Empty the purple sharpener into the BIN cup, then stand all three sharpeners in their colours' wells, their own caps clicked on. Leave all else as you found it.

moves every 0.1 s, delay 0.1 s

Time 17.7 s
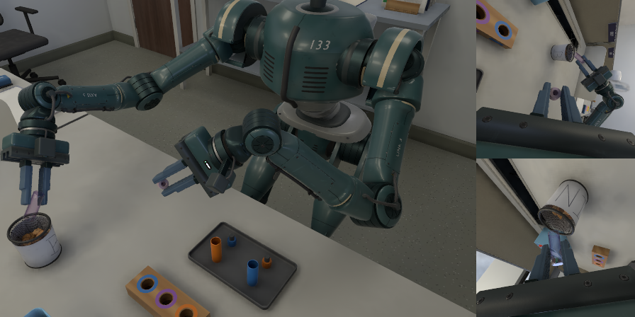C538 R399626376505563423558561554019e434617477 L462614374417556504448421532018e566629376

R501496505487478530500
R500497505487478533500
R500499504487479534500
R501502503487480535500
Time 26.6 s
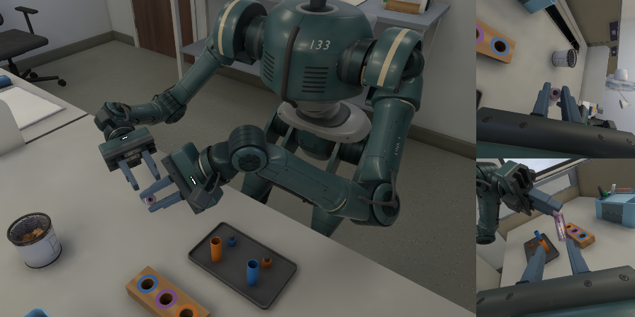C538 R454626389550524417413512452036e446643501 L457619368418557504450425544018e565627375

R550515489512505510500 L506507476478515497500
R549515483510504508500 L507507476477515497500
R549515479508503507500 L507507476477516497500
R549514477507503506500 L507509476477516497500
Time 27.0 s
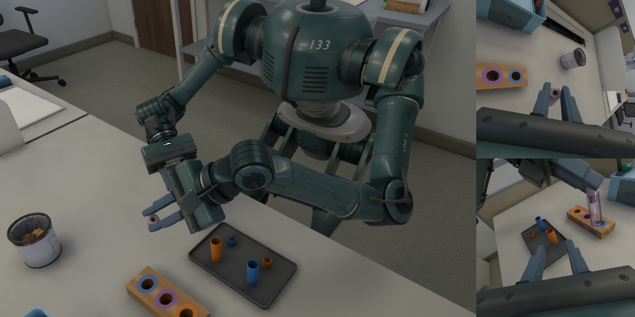C538 R475632385540545420409507459036e447642494 L460622358420560503462446575018e568622371

R548515476507503506500 L506510476478515498500
R547515475507503506497 L506511476478515498500
R547515475507503505500 L506513476477515497500
R542513478506503505500 L506512478479514497500
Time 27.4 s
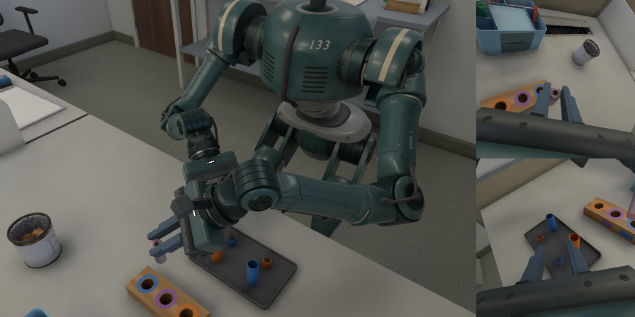C538 R496639374532557424407503463033e456644477 L462626348423563501480475595018e570619369

R533510483505502504500e526499473 L505510483484511498500
R521506490503501502500 L503506490490507499500
R509502496 L501503496
hold
